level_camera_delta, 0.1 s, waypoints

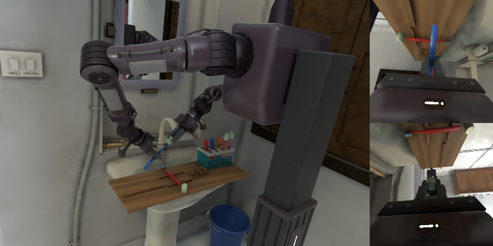R -9 418 1022, -59 71 -39, 56 0 -83, 22. L -67 486 982, 59 71 40, -56 0 83, 11. Base. Camera 623, 4 31 95, 99 -11 0

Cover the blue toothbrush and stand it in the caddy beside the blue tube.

R494507497500500500478 L500500499500500500489 B500500500
